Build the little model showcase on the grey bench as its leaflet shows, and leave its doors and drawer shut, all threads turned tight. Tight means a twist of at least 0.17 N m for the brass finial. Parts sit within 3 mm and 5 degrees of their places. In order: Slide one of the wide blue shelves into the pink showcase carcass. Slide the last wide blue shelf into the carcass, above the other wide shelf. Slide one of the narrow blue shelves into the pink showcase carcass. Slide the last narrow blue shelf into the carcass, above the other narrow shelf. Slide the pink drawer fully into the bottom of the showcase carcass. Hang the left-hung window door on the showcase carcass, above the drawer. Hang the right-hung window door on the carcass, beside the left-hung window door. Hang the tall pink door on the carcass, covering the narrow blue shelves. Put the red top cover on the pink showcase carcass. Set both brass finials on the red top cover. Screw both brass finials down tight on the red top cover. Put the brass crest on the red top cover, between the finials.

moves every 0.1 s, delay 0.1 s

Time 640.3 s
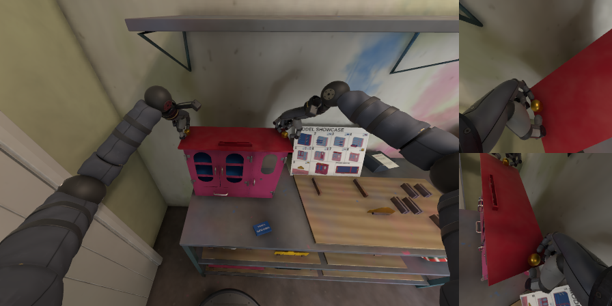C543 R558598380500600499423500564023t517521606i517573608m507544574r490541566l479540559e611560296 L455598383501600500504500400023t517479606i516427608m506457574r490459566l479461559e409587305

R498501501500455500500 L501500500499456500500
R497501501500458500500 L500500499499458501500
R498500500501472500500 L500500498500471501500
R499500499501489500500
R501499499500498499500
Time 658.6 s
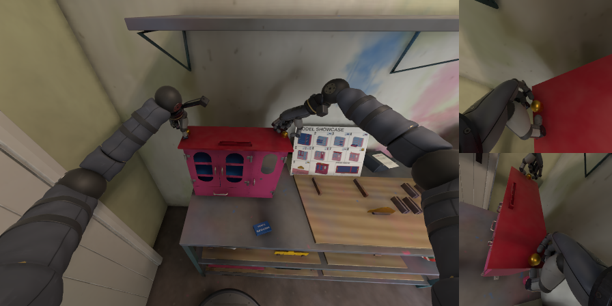C543 R557598380500600500408500540023t516521606i516573607m507543575r490540566l479539560e607561299 L454598383501600500532500405022t517479607i516427608m506456574r490459565l478461559e408583307

R498501501500460500500 L500501499499460500500
R498500500501475500500 L500500499499475500500
L500500499499491501500
R502499498500499499500
Rt501504500i501496500 L501499498500500500500t500496500i500504500
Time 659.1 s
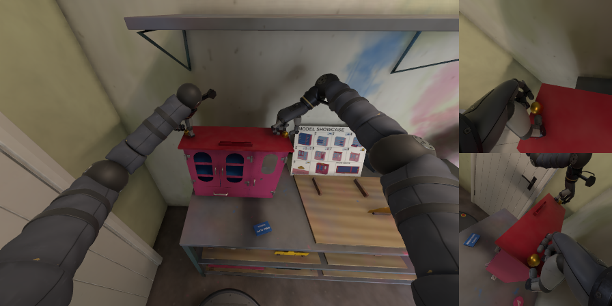C543 R557598380499600500400499494023t516521606i516573607m507543575r490540566l479539560e590560309 L455598383500600500572500430022t517479607i516427608m506456574r490459565l478461559e421582312

Rt501505500i501495500 Lt500495500i500505500
Li501505500
R499500501i500495500 Li501505500
Rt500502500i500495500 Li501505500
Li500505500
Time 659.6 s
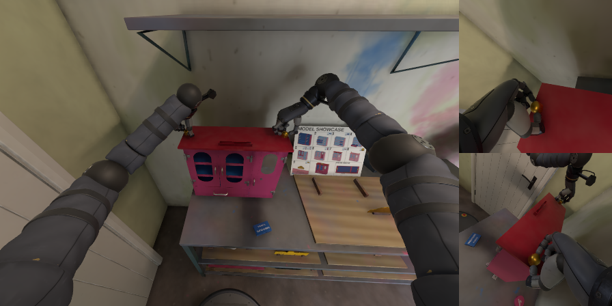C543 R557598380500600499400500494015t517526606i517567607m507543575r490540566l479539560e590559309 L455598383500600500572499430014t517475607i518433608m506456574r490459565l478461559e421582312

Rt500503500i500495500 Lt500503500i500505500
Rt501503500i500501500 Li500505500
Rt501503500i500501500 Lt500498499i500502499
Rt500500499i500497499m500500499 Lt501493498i501504497m500500497r500500498l501500498
Rt500503498i501494498m500500497r500500498l500500498 Lt501490497i501506496r500500497
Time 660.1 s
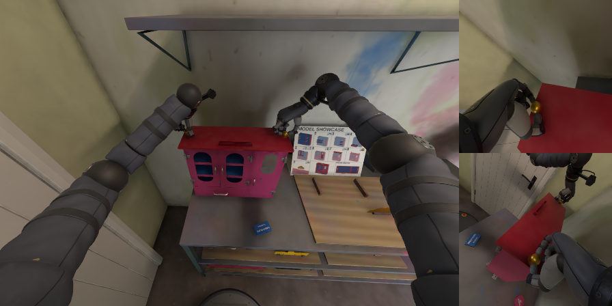C543 R557598380500600499400500494011t518528607i517565608m507543574r490540566l479539560e590559309 L455598383500600500572499430012t517474606i518438608m506456574r490459565l478461559e421582312

Rt500506497i501491496r500500497l501500497 Lm500500497l501500497
R500500500500503500500m500500497 L501499500500503500500t501493498i502508497m500500497r500500497e496497499
R501500500500518500500t501507498i502492497m500500497r500500497l501501497 L500500500500518500500m500500497r500500497l501500498e483500494
R502500499500533500500m500500497r500500497 L500500501500534500500m500500497l501500498
R502501498500541500500i501492497m500500497l500500498 L500500501500542500500i501509496m500500497r500500497l500500498
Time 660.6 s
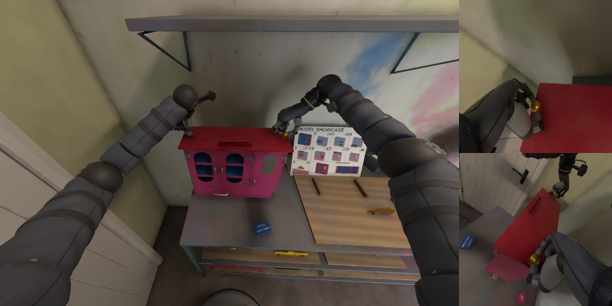C543 R557598381500600500401500512010t517529606i518563607m507543570r490540562l479540556e594561307 L455598383500600500558499418009t518471607i519437608m506456569r490459561l479461556e418582311

R502501498500545500500t502507497m500500497r500500497l500500498e539501473 L500501501500544500500
R502501498500546500500 L500501501500545499500t500494497m500500497r500499497l500500498
R501502498500546500500m500500497r500501497l500501498 L500501501500545499500
R501502497500545500500 L500501500500545500500m500500497r500499498l500499498
R501502497500545500500 L500501500500545500500
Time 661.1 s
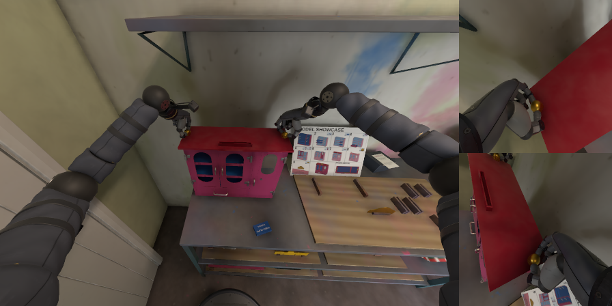C543 R558598380500600499449500586009t517529606i518564608m507543565r490541558l478541553e613560293 L455598384500600499470499405009t518471606i518437608m506456564r490459557l479460552e403583303

R500502497500546500500m500501498r500501499l500501498 L500501500500545499500
R500502497500547499500 L500501500500546499500m500499499r500499499l500499499
R499502497499549499500 L501501499500549500500
R499502497499551499500m500501499r499501499 L501501499500551500500
R499501498500548499500 L500501499500548500500
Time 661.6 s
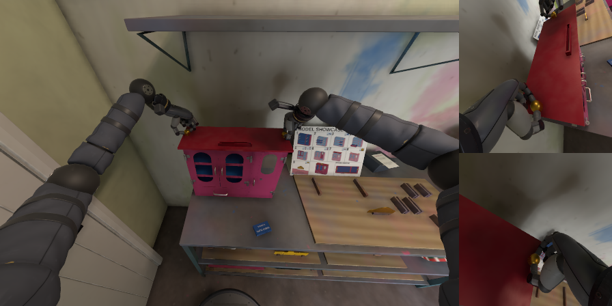C543 R558598379499600499535501594010t517529606i518564608m507545563r490542557l478542551e607557298 L455598385500600500407500463009t518471606i518436608m506455563r490458556l478459551e409578309

R498501498500543499500 L500501499500543500500
R498501498500536499500t501504498i501495498 L500501498499535500500t499497498i501507497
R499501499499520499500t500501500i500499500e482494510 L499501498499520500500t500499500i500502500
R499501499499507499500t500499500i500501500 Lt500501500i500499500
Rt500497500i500502500 Lt500503501i500498500
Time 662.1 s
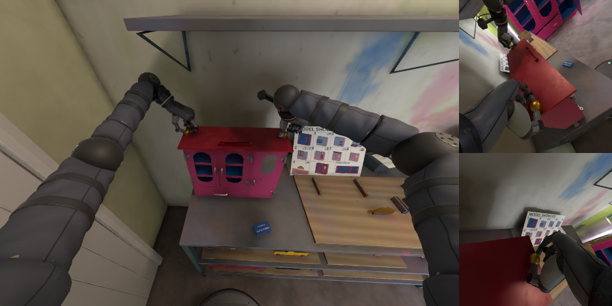C543 R557598378499600500576501565011t517529607i518565608m507545562r490542556l478542551e597555305 L456598384501600499401501512010t517471606i517435609m506455563r490458556l478459551e423566316

Rt500496500i500503500 L499500499500500501500t500504500i500497499
Rt499494500i499505500m500499501r500499501l500500501 Lt500506500i500495499m500500501r500500501l500500501
Rt499494501i499508500m500499505r500499504l500499504 Lt499506501i499492499m500501506r500500503l500500503
R500500500t499496500i499506500m500499506l500499503 Lt499504500i499494499m500502507r500501504l500501503
Rt500498500i500503500m500500507r500499507l501498505 Li499498500m500501507r500502507l501502505
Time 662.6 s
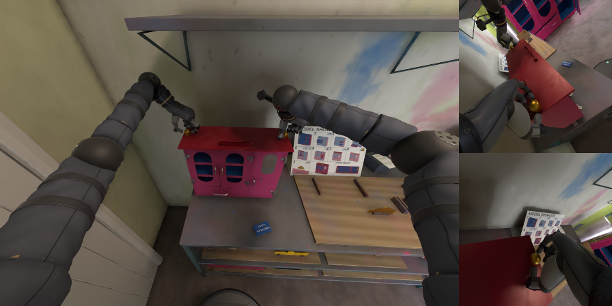C543 R557598378500600500576501565022t516521607i517573608m507544567r490541559l478541554e597555306 L456598384500600499401500512022t517478607i516426608m506457568r490458559l478459553e423566316

Rm500500506l501500503 Lt500501499i500501500m500500506r500500504l501501503
Rm499500505r500499505l500500503 Lr500500504l500500503
Rr500500502l500500502 Ll500500502
Rr500500501
Rm500500501r500500501 Lm500500501r500500502l500500501
Rl501500501 Lr500501501l501500501
